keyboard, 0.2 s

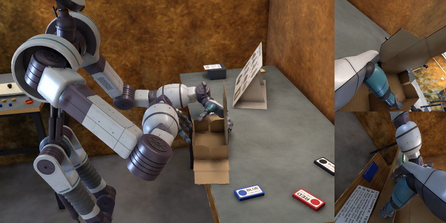R 37 887 1430, 56 83 -9, 5 8 100, 109, tips 21 -7 153, 30 122 155, 6 123 155. L 172 871 1484, -36 21 -91, -92 -21 32, 119, tips 21 14 151, 30 -130 153, 6 -130 154. Base. Camera 946, -3 47 88, 100 7 0

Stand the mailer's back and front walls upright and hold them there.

R> d3 x1 L> f3 w4
